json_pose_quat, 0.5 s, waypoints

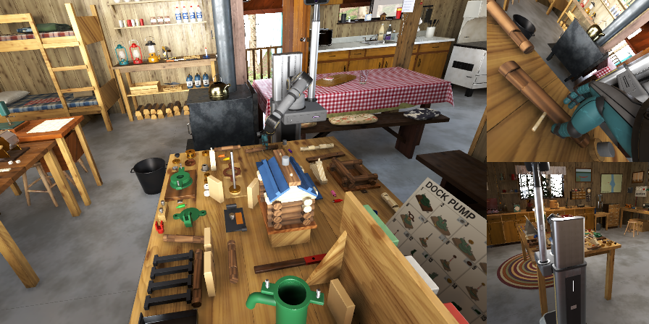R 374 -267 831, 0 0 -100, -100 -8 0, 42, tips 13 12 105, 18 66 105, 3 67 105. Base. Camera 1795 -532 1545, -87 8 -49, 12 99 -6
{"arm": {"position": [0.374, -0.267, 0.831], "rotation": [0.000, 0.735, -0.678, -0.001], "gripper": 0.042, "thumb": [0.013, 0.012, 0.105], "index": [0.018, 0.066, 0.105], "middle": [0.003, 0.067, 0.105]}, "base": [0.000, 0.000, 0.000]}

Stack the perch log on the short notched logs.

{"arm": {"position": [0.374, -0.267, 0.818], "rotation": [0.000, 0.736, -0.677, 0.000], "gripper": 0.038, "thumb": [0.013, 0.016, 0.105], "index": [0.018, 0.063, 0.105], "middle": [0.003, 0.064, 0.105]}}
